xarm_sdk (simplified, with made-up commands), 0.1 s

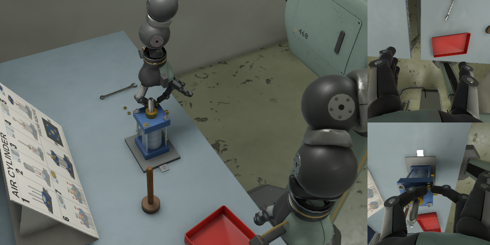R 490 -194 158, -1 0 -100, -100 -5 1, 5, tips 0 -12 130, 23 100 132, 0 11 132, -23 98 133. L 536 401 340, 0 0 -100, 0 -100 0, 126, tips 0 76 145, 23 -74 147, 0 -74 147, -23 -74 147. Base. Camera 866 606 996, -35 -60 -72, -88 47 4
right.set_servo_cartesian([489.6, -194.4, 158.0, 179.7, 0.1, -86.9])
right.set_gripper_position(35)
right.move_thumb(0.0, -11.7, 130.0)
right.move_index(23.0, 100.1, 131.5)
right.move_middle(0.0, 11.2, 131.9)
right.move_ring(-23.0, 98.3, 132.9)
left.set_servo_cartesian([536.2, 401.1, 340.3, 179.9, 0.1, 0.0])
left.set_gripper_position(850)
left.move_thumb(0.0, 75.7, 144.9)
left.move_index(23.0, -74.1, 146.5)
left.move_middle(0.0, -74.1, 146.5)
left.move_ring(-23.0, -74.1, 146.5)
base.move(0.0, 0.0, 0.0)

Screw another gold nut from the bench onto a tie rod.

right.set_servo_cartesian([489.5, -194.7, 156.8, 179.6, 0.1, -87.0])
right.set_gripper_position(0)
right.move_thumb(0.0, -6.7, 126.0)
right.move_index(23.0, 99.1, 132.5)
right.move_middle(0.0, 2.2, 125.9)
right.move_ring(-23.0, 99.3, 132.9)
left.set_servo_cartesian([536.5, 401.1, 340.1, 179.9, 0.1, 0.0])
base.move(0.0, 0.1, 0.0)
